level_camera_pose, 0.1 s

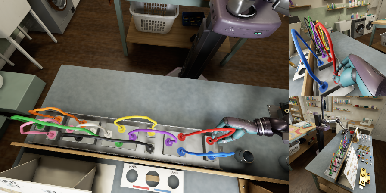R 297 555 67, -52 70 -49, -68 0 73, 2, tips 16 35 124, 16 59 125, 7 45 63, -10 43 56, -22 41 51. Base. Camera 1506, 1 91 42, 100 -1 0
R574639267448570451432500573002t500500500i500500500m500500500r500500500l500500500 B500500500

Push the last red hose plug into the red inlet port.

R574639267449572453432500573000t502525490i505475489
